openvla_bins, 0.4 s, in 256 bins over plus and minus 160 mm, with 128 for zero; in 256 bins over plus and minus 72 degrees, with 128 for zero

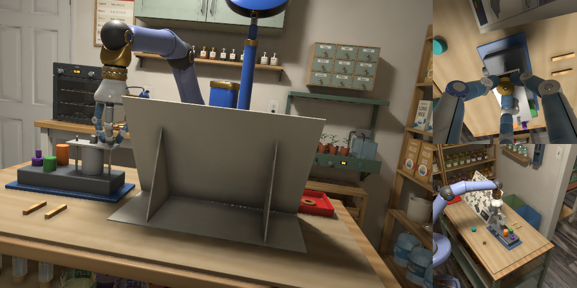R -270 -15 775, -12 97 19, -79 2 -61, 20, tips 0 -17 146, 17 6 147, -14 12 147. Base. Camera 313, 11 -98 -18

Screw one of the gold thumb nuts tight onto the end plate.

128 128 127 118 215 144 10 128 128 128 127 130 128 127 127 128 128 128 128
